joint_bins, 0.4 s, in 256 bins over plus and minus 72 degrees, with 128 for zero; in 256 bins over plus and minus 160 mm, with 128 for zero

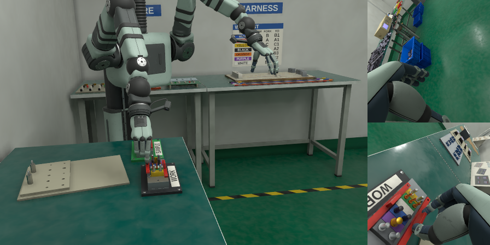R joints 129 5 -10 99 11 4 23, 570 -348 68, 0 0 -100, 83 -56 0, 10, tips 13 23 104, 13 53 105, 6 37 54, -8 36 48. L joints 157 -15 -38 121 -40 -6 -5, 481 290 235, 0 0 -100, -100 0 0, 81, tips 13 10 103, 18 -89 104, 3 -89 105, -11 -90 102. Torso joints 687. Base. Camera 1299 -836 416, -73 63 -27, 66 75 -3

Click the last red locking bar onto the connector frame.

127 130 128 128 126 131 128 0 128 128 128 128 128 128 128 128 128 128 128 128 128 128 128 128 128 128 128 255 128 128 128 128 128 128 128 128 128 128 128 128 128 128 128 128
